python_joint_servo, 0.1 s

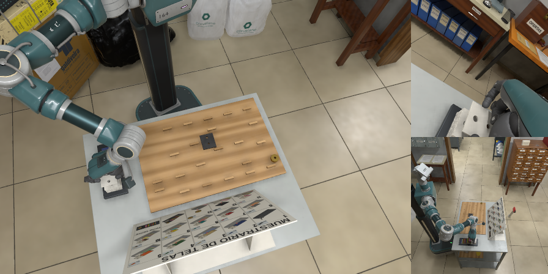R joints 101 67 -125 106 -114 97 -29, 433 -419 81, 1 -3 -100, -32 -95 2, 28, tips 17 18 107, 16 77 108, 6 45 63, -10 43 56, -22 42 51. Torso joints 676. Base. Camera 799 -317 946, -35 25 -90, 53 85 3
arm.servo_j([1.755, 1.162, -2.180, 1.848, -1.986, 1.700, -0.500])
arm.gripper.move(0.028)
arm.move_thumb(0.017, 0.018, 0.107)
arm.move_index(0.016, 0.077, 0.108)
arm.move_middle(0.006, 0.045, 0.063)
arm.move_ring(-0.010, 0.043, 0.056)
arm.move_little(-0.022, 0.042, 0.051)
torso.move(0.676)
base.move(0.000, 0.000, 0.000)

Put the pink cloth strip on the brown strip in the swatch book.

arm.servo_j([1.748, 1.158, -2.181, 1.849, -1.987, 1.696, -0.492])
arm.gripper.move(0.013)
arm.move_thumb(0.016, 0.028, 0.104)
arm.move_index(0.018, 0.064, 0.104)
arm.move_little(-0.021, 0.041, 0.051)
